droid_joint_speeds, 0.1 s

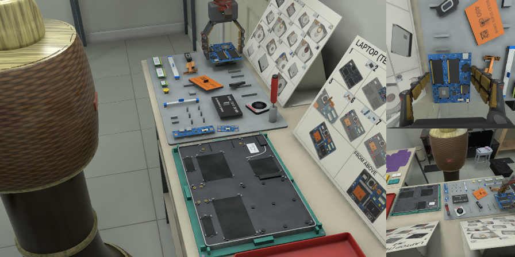R joints -33 52 24 68 0 35 -62, 607 381 905, 1 0 -100, -100 -9 -1, 107. Torso joints 412. Camera 384 -1005 1539, 6 82 -56, 99 -10 -5

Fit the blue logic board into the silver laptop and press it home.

[0.31, -0.44, 0.25, 0.52, 0.00, -0.32, -0.31, 0.25, 0.000]
